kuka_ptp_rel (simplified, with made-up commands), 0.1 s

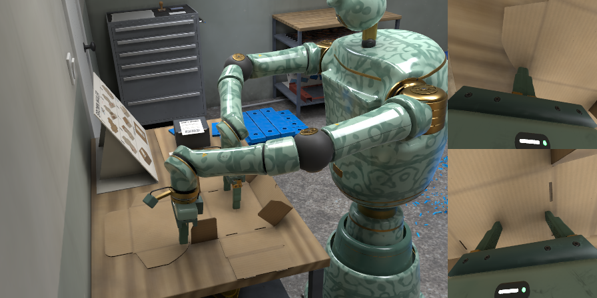R joints 102 5 -109 82 116 -84 101, 500 17 15, 6 0 -100, 0 -100 0, 90. L joints 96 16 -99 45 118 -89 55, 671 184 29, 11 -1 -99, -1 -100 0, 0. Torso joints 285. Base. Camera 758 1082 736, -20 -87 -46, -97 25 -6

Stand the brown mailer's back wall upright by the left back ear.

R: GRIP(90.5)
L: PTP_REL {A1 0.24, A2 1.09, A3 -0.24, A4 2.36, A5 -0.23, A6 0.17, A7 1.21}
